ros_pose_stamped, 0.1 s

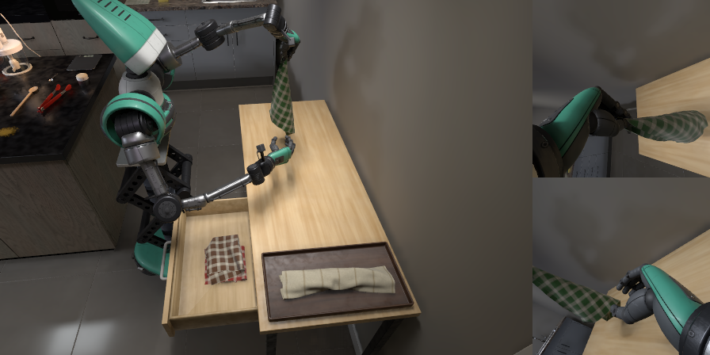R 543 -117 1058, 10 100 -3, 100 -10 -1, 30, tips 15 24 125, 21 69 125, 4 70 125, -12 70 121, -28 72 109. L 589 96 1306, -13 33 -94, -89 -46 -4, 0, tips 17 -41 125, 25 -50 126, 4 -47 125, -12 -46 122, -28 -49 109. Base. Camera 354 -1139 1863, 9 71 -70, 99 -12 0
right_pose: {position: {x: 0.5426, y: -0.1167, z: 1.0580}, orientation: {x: -0.533, y: -0.480, z: -0.514, w: 0.471}}
right_gripper: {position: 0.0303}
right_thumb: {thumb_x: 0.0153, thumb_y: 0.0240, thumb_z: 0.1245}
right_index: {index_x: 0.0208, index_y: 0.0691, index_z: 0.1255}
right_middle: {middle_x: 0.0038, middle_y: 0.0696, middle_z: 0.1252}
right_ring: {ring_x: -0.0122, ring_y: 0.0698, ring_z: 0.1215}
right_little: {little_x: -0.0276, little_y: 0.0716, little_z: 0.1092}
left_pose: {position: {x: 0.5888, y: 0.0960, z: 1.3056}, orientation: {x: -0.843, y: 0.507, z: 0.143, w: 0.108}}
left_gripper: {position: 0.0000}
left_thumb: {thumb_x: 0.0170, thumb_y: -0.0410, thumb_z: 0.1247}
left_index: {index_x: 0.0246, index_y: -0.0501, index_z: 0.1257}
left_middle: {middle_x: 0.0042, middle_y: -0.0468, middle_z: 0.1251}
left_ring: {ring_x: -0.0125, ring_y: -0.0464, ring_z: 0.1220}
left_little: {little_x: -0.0279, little_y: -0.0492, little_z: 0.1093}
base: {forward: 0.0000, left: 0.0000, turn_left: 0.000}

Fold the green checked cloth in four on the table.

right_pose: {position: {x: 0.5426, y: -0.1167, z: 1.0581}, orientation: {x: -0.533, y: -0.480, z: -0.514, w: 0.471}}
right_gripper: {position: 0.0305}
right_thumb: {thumb_x: 0.0151, thumb_y: 0.0239, thumb_z: 0.1245}
right_middle: {middle_x: 0.0044, middle_y: 0.0699, middle_z: 0.1254}
right_ring: {ring_x: -0.0120, ring_y: 0.0699, ring_z: 0.1218}
right_little: {little_x: -0.0274, little_y: 0.0711, little_z: 0.1090}
left_pose: {position: {x: 0.5887, y: 0.0960, z: 1.3057}, orientation: {x: -0.843, y: 0.507, z: 0.143, w: 0.108}}
left_thumb: {thumb_x: 0.0177, thumb_y: -0.0683, thumb_z: 0.1121}
left_index: {index_x: 0.0196, index_y: -0.0357, index_z: 0.1196}
left_middle: {middle_x: 0.0047, middle_y: -0.0404, middle_z: 0.1213}
base: {forward: -0.0002, left: 0.0000, turn_left: 0.000}
